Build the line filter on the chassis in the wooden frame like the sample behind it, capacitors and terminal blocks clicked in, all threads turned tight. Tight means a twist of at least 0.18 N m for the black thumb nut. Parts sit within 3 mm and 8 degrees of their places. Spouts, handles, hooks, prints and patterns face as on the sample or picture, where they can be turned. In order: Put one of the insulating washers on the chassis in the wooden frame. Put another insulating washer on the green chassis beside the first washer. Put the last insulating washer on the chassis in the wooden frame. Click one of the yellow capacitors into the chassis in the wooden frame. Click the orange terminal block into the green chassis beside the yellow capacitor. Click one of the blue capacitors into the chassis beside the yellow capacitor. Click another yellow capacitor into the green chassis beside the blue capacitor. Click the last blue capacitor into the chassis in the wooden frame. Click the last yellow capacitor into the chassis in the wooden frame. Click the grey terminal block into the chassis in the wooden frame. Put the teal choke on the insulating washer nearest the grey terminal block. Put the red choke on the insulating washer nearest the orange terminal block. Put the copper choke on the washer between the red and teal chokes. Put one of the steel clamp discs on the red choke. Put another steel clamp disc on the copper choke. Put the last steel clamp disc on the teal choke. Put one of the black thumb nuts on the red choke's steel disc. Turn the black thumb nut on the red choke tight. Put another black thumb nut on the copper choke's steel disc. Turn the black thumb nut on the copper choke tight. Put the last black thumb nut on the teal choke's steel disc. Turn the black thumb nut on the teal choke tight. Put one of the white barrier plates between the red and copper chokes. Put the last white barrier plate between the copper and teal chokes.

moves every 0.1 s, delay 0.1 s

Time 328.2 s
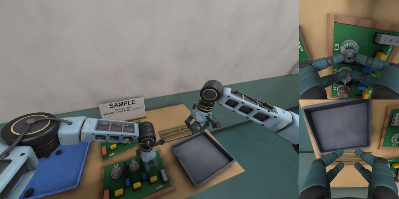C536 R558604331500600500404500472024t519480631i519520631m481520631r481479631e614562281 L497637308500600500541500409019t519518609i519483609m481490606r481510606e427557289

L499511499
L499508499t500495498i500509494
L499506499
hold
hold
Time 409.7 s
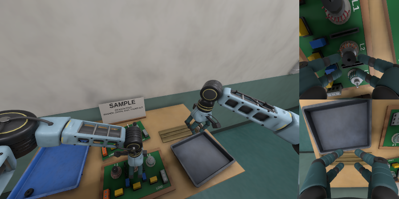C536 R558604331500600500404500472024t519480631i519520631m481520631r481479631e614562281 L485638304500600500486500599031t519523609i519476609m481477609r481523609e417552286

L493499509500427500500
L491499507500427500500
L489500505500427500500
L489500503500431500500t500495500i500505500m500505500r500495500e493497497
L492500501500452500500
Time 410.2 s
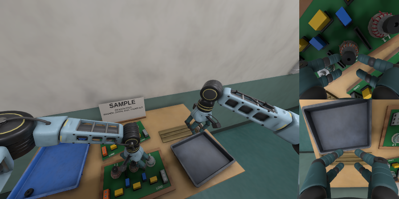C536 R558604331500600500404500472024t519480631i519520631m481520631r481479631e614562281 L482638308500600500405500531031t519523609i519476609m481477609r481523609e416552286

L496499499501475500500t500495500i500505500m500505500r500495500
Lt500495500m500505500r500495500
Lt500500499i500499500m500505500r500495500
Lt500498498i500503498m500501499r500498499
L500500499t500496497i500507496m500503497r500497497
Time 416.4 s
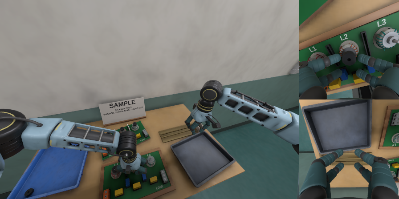C536 R558604331500600500404500472024t519480631i519520631m481520631r481479631e614562281 L481638299500600500600500503031t519523609i519477609m481477609r481523609e414550284

L509500505500427500500
L507499507500427500500
L505499508501427500500
L503499510501427500500
L501500510501427500500e502500501
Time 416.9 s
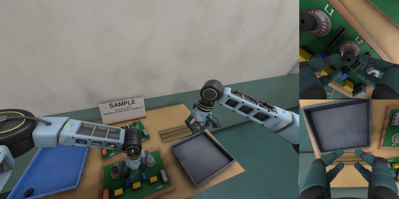C536 R558603331500600500404500472024t519480631i519520631m481520631r481479631e614562281 L485638302500600500541500591031t519523609i519477609m481477609r481523609e417551286

L498500510500427499500e500500500
L496500510500427499500
L493499509500427500500
L491499507500427500500
L489499504500427500500
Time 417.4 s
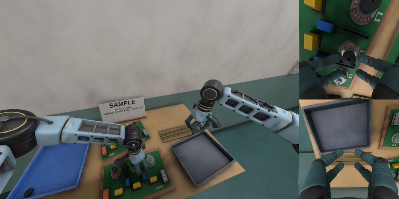C536 R558603331500600500404500472024t519480631i519520631m481520631r481479631e614562281 L484638307500600500435500576031t519523609i519477609m481477609r481523609e417552286

L489500503500431500500t500495500i500505500m500505500r500495500
L492500501500452500500
Lt500495500i500505500r500495500
Lt500497500i500501500m500505500r500495500
Lt500500499m500505500r500495500
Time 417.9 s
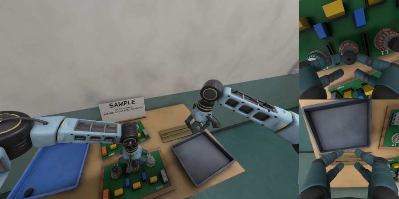C536 R558603331500600500404500472024t519480631i519520631m481520631r481479631e614562281 L481638308500600500400500501023t519519609i519480609m481482609r481518609e415552285

Lt500498498i500503498m500501499r500499499
Lt500496497i500507496m500503497r500497497
Lt500493496i500510494m500506495r500494495
Li500510494
Lt500493497
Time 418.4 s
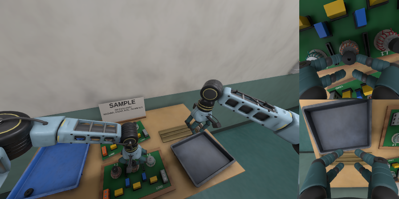C536 R558603331500600500404500472024t519480631i519520631m481520631r481479631e614562281 L481638308500600500400500500021t519518609i519481609m481487606r481513606e415552285

L500499499500503500500i500510495m500502500
L503499498500524500500r500499500e505497502
L507499497500548500500
L509499495500565500500
L509500492500571500500
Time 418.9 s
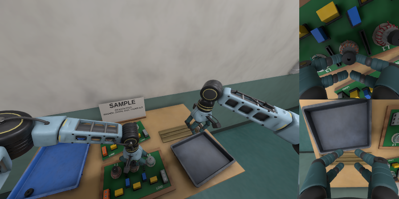C536 R558604331500600500404500472024t519480631i519520631m481520631r481479631e615562281 L482638308500600500403500525020t519517609i519481609m481491605r481509604e416552285

L507499490500573500500
L506499489500573500500
L503499488500573500500e503498501
L500500487501573499500e499496499
L498500487501573499500
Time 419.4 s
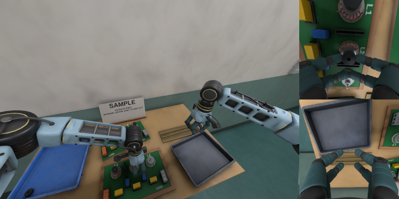C536 R558604331500600500404500472024t519480631i519520631m481520631r481479631e614562281 L485639304500600500479500598020t519517609i519482609m481491605r481509604e418553286

L495500488500573500500
L492499489500573500500
L490500491500573500500
L489500493500573500500e493497497
L488500495500573500500e491494496
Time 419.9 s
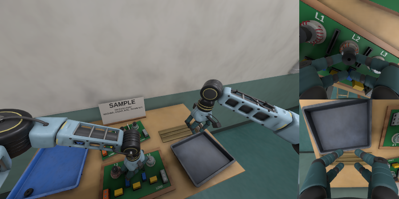C536 R558603331500600500404500472024t519480631i519520631m481520631r481479631e614562281 L484638300500600500579500561020t519518609i519482609m481491605r481509604e415551285

L487500498500573500500
L487500501500573500500
L488500504500573500500
L489500506500573500500
L491500508500573500500e496498498
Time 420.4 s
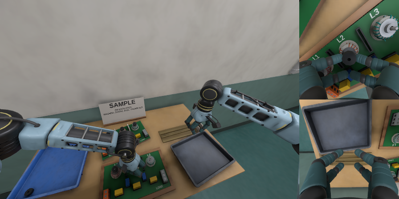C536 R558603331500600500404500472024t519480631i519520631m481520631r481479631e614562281 L479638299500600500590500455020t519518609i519482609m481491605r481509604e412549284

L493500510500573500500e498497499
L496500511500573500500
L498500511500573500500
L501500511500573500500
L503500510500573500500
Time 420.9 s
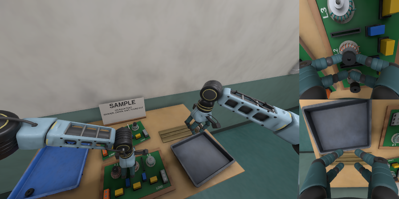C536 R558604331500600500404500472024t519480631i519520631m481520631r481479631e615563281 L476639304500600500499500400020t519518609i519482609m481491605r481509604e411549283

L506500509500573500500
L507500507500569500500t500495497i500508495e508502504
L506500504500548500500t500498499i500503499e509500504
Lt500501500i500499500m500499500r500501500
L501499500501508500500t500503500i500497500m500497500r500503500
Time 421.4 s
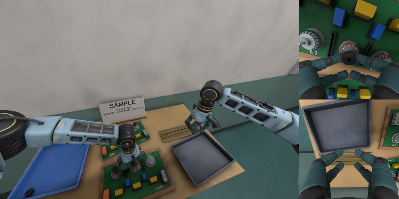C536 R558604331500600500404500472024t519480631i519520631m481520631r481479631e615562281 L478639308500600500414500450020t519518609i519482609m481491605r481509604e414550284

Lt500505500i500495500m500494501r500506501
L499500499t500506500i500494500m500489503r500511503
L499500499t500504500i500497500m500490503r500510504
Lt500501500i500500499m500492503r500508503
Lt500499500i500501500m500495502r500505502
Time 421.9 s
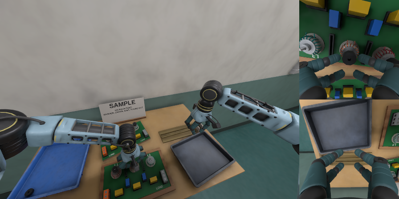C536 R558604331500600500404500472024t519480631i519520631m481520631r481479631e614562281 L479639308500600500410500456033t519525609i519476609m481482607r481518607e414550284

Li500501500
Lt500499500r500502501
hold
hold
L496499496500476500500
L493499493500451500500
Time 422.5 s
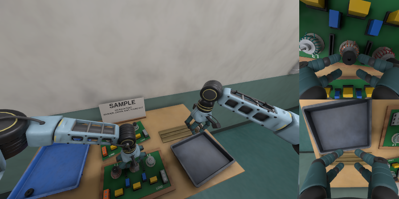C536 R558604331500600500404500472024t519480631i519520631m481520631r481479631e614562281 L479639308500600500411500455031t519523609i519477609m481477609r481523609e414550284

L492499491500434500500
L493500490500430500500
L496500489500429500500e497496498
L498500488500429500500
L501499488500429499500
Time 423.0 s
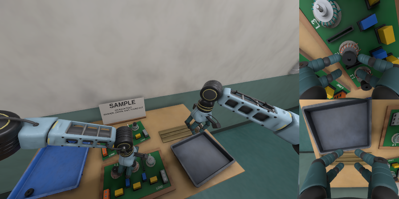C536 R558604331500600500404500472024t519480631i519520631m481520631r481479631e615562281 L476639304500600500489500401031t519523609i519477609m481477609r481523609e411550283

L503499488500429500500
L505500489500429500500
L506500490500429500500
L508500493500429500500e506501503
L510499495500429500500e508501504
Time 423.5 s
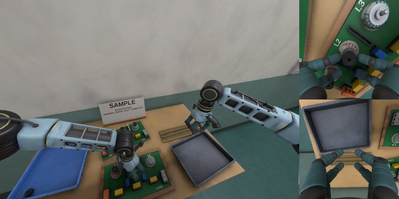C536 R558604331500600500404500472024t519480631i519520631m481520631r481479631e614562281 L478638300500600500583500444031t519523609i519477609m481477609r481523609e411550283

L511499497500429500500e508500504
L511500499501428500500
L510500502501428500500
L509500504500429500500
L507500506500429499500
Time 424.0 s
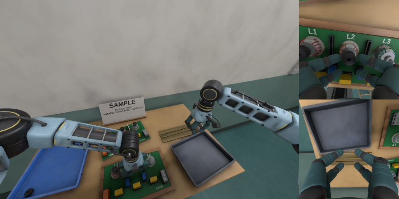C536 R558603331500600500404500472024t519480631i519520631m481520631r481479631e614562281 L483638300500600500587500549031t519523609i519477609m481477609r481523609e415550285

L506499508500429499500
L504499509500429500500e505500502
L502500510500429500500
L499500510500429500500
L497500510500429500500
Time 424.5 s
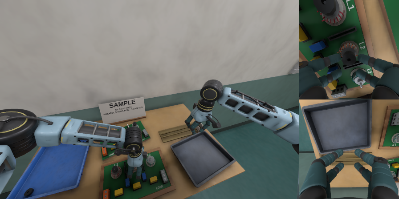C536 R558603331500600500404500472024t519480631i519520631m481520631r481479631e614562281 L485638304500600500497500600031t519523609i519477609m481477609r481523609e418551286

L494499509500429500500
L493499508500429500500
L491499506500429500500
L490500504500433500500t500495500i500505500m500505500r500495500e495497498
L492500502500453500500e498497499
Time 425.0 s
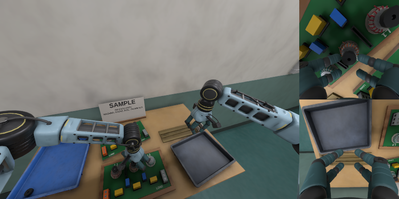C536 R558603331500600500404500472024t519480631i519520631m481520631r481479631e614562281 L483638308500600500410500544030t519523609i519477609m481477609r481523609e416552286

L496500500501476500500t500495500i500505500m500505500r500495500e500499500
Lt500495500i500501500m500505500r500495500
Lt500500499m500505500r500495500
L499500499500500500500t500496498i500506497m500504498r500496498
Lt500491493i500515490m500511491r500489491
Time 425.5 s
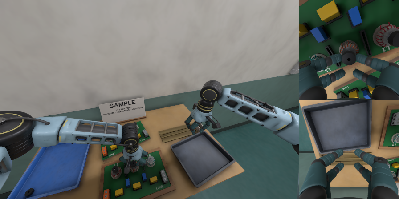C536 R558604331500600500404500472024t519480631i519520631m481520631r481479631e615563281 L482639308500600500401500514022t519519609i519480610m481485609r481515609e416552285

Lt500485488i500522482m500517484r500483484
Lt500485487i500522480m500516485r500484485
Lt500484488i500523481m500510493r500490493
L500498499500504500500t500484489m500508496r500492496
L503498498500524500500
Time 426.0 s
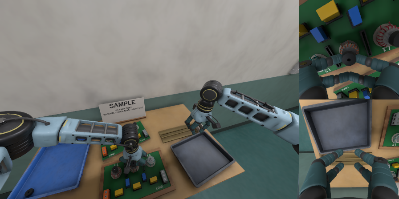C536 R558604331500600500404500472024t519480631i519520631m481520631r481479631e615562281 L481639308500600500401500515018t519517608i519483608m481495601r481505601e415552285

L507498496500547500500m500509494r500491494
L509499493500564500500
L508499491500570500500
L506499489500571500500
L504499488500571500500e504496501
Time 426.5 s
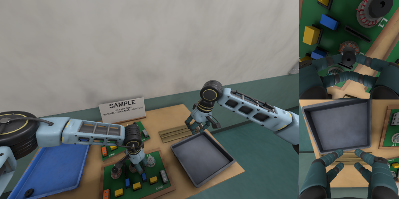C536 R558604331500600500404500472024t519480631i519520631m481520631r481479631e614562281 L485639306500600500440500580018t519516608i519482609m481495602r481505603e417553286

L502499487500571500500
L499499487501571500500
L496499488501571500500
L494499488500571500500
L492499490500571500500
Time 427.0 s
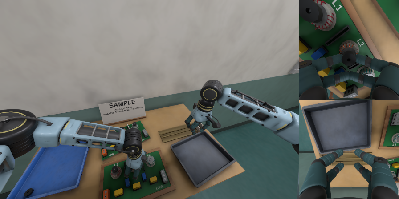C536 R558603331500600500404500472024t519480631i519520631m481520631r481479631e614562281 L485639301500600500544500590018t519516608i519483609m481495602r481505603e417551286

L490499492500571500500e494494497
L489499494500571500500e494495497
L488499496501571500500e492495496
L487499499501571500500
L487499501500571500500
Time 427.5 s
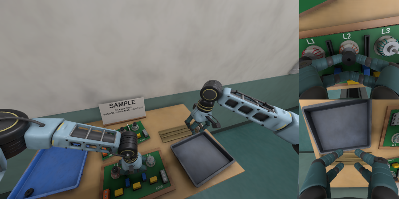C536 R558604331500600500404500472024t519480631i519520631m481520631r481479631e614562281 L481639299500600500600500503018t519516608i519483609m481495602r481505603e414550285

L488499504500571500500
L490499506500571500500
L491499508500571500500e496498498
L493499509500571500500i500523480r500491492e499497499
L496499511500571500500e500498500
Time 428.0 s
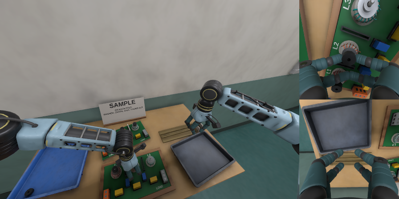C536 R558604331500600500404500472024t519480631i519520631m481520631r481479631e615563281 L477639301500600500548500412018t519516608i519483609m481495602r481505603e411550283

L498499511500571500500e502500501
L501499511500571500500e503503502
L503499510500571500500e506502503
L506499509500571500500e508503504
L507499507500567499500e506502503
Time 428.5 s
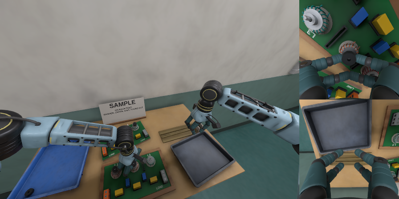C536 R558604331500600500404500472024t519480631i519520631m481520631r481479631e615562281 L477639306499600500445500417018t519516608i519483609m481495602r481505603e412550284

L506499504500547499500
L503499501500524500500
L501499500500508500500
hold
hold
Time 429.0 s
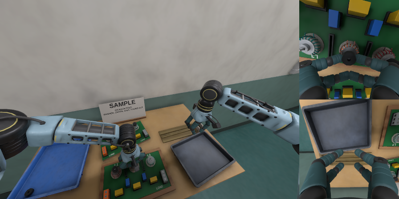C536 R558604331500600500404500472024t519480631i519520631m481520631r481479631e615562281 L479639308500600500410500456018t519516608i519483609m481495602r481505603e414550284

Lt500488492i500519485m500507494r500493494
Lt500496498i500507496m500502498r500497498
Lt500501500i500499500m500499500r500501500
Lt500503500i500497500m500497500r500503500
Lt500504499i500495499m500496500r500505500
Lt500506500i500493500m500487503r500512503
Lt500506500i500496500m500487504r500513504
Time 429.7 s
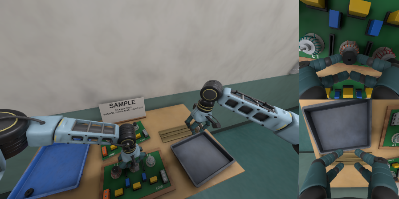C536 R558604331500600500404500472024t519480631i519520631m481520631r481479631e614562281 L479639308500600500410500456026t519521608i519479609m481491603r481509603e414550285

Lt500502501i500499501m500489505r500511505
Lt500499500i500501500m500493503r500507503
Lm500496502r500504502
Lt500499500
hold
Lm500499501
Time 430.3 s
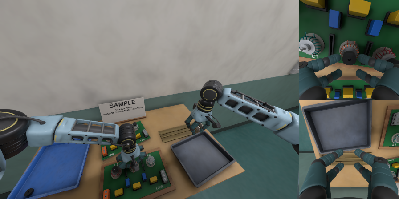C536 R558604331500600500404500472024t519480631i519520631m481520631r481479631e614562281 L479639308500600500410500456031t519523609i519476609m481477609r481523609e414550284

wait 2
L496499496500478500500
L493499494500456500500
L492499492500440500500
L493500490500436500500
L496500489500435500500e497496498
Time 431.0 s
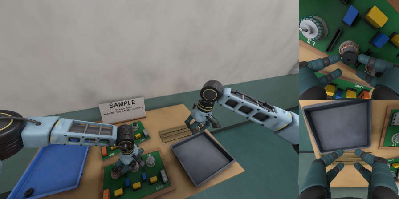C536 R558604331500600500404500472024t519480631i519520631m481520631r481479631e614562281 L477639306500600500444500417031t519523609i519476609m481477609r481523609e412550284

L498500489500435500500
L499499489500435500500
L501499489500435500500
L503499490500435500500
L504500490500439500500t500495500i500505500m500505500r500495500
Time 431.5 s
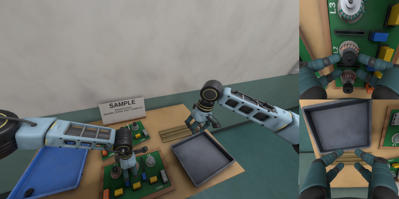C536 R558604331500600500404500472024t519480631i519520631m481520631r481479631e614562281 L477639302500600500539500408031t519523609i519476609m481477609r481523609e411549283

L503500493500457500500
Lt500495500i500505500m500505500
Lt500497500i500505500m500505500r500495500
Lt500501500i500499500m500505500
Li500499500m500505500r500496501
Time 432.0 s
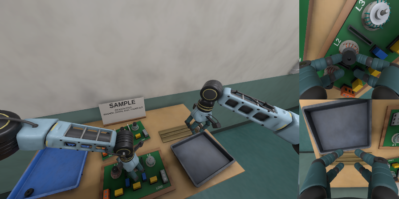C536 R558604331500600500404500472024t519480631i519520631m481520631r481479631e614562281 L478639300500600500577500436022t519519610i519481610m481483609r481517609e411550283

Lm500505500r500496500
Lm500505500r500495500
Lt500499500m500505500r500495500
Lm500505500r500495500
Lm500505500r500495500
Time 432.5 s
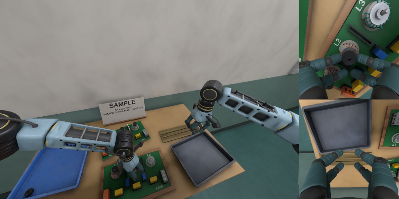C536 R558604331500600500404500472024t519480631i519520631m481520631r481479631e614562281 L478639300500600500577500436024t519520609i519480610m481490609r481511609e411550283

Lm500505500r500495500
Lt500499499i500501499m500500499r500500499
Lt500493495i500511493m500508493r500493493
Lt500487491i500519486m500515485r500485486
Lt500484488i500522481m500519480r500481481
Lt500486489i500521482m500517482r500483483
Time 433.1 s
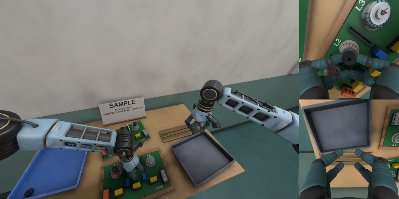C536 R558604331500600500404500472024t519480631i519520631m481520631r481479631e614562281 L478639300500600500577500436019t519517608i519483608m481496607r481505607e411550283

Lt500485489r500483483
hold
Lm500517483
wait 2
L499499500500503500500
L497499502500518500500
L496499504500537499500e499497499
L495499506500550499500
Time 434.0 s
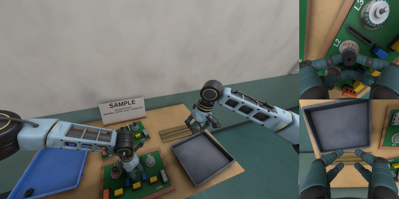C536 R558604331500600500404500472024t519480631i519520631m481520631r481479631e614562281 L477639300499600500572500431018t519517607i519483608m481496607r481505606e411550283

L496499507500555499500
L497498508500555500500
L499498508501556500500
L500499508501556500500
L501499508500553500500
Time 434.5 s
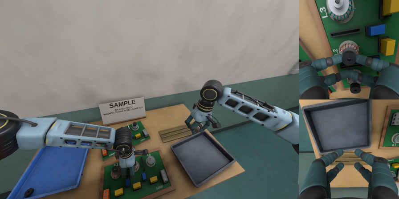C536 R558603331500600500404500472024t519480631i519520631m481520631r481479631e615562281 L476639303500600500501500400018t519517608i519483608m481496607r481505606e411549283

L501498505500537500500
L501498502500519500500
hold
hold
hold
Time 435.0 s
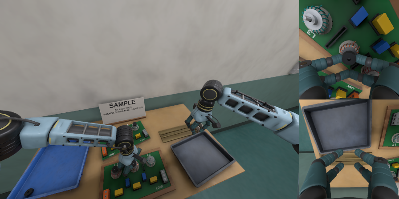C536 R558603331500600500404500472024t519480631i519520631m481520631r481479631e615562281 L477639306500600500453500412018t519517608i519483608m481496607r481505606e412550283

L502499502500522500500e505497502
L504499504500539500500
L504498503500536500500
L502498501
L500499499500507500500
